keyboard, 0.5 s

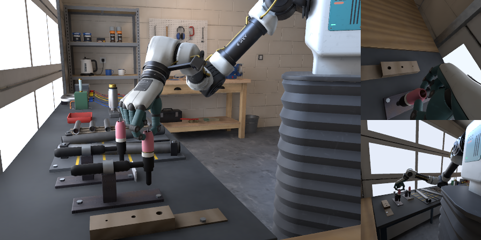R -77 177 637, 0 100 -1, -47 -1 -88, 12, tips 18 28 107, 18 64 109, 6 45 63, -10 43 56, -22 42 51. Base. Camera 320, 0 20 98, 100 0 0

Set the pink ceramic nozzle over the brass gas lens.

> d2 w3 e51 x12
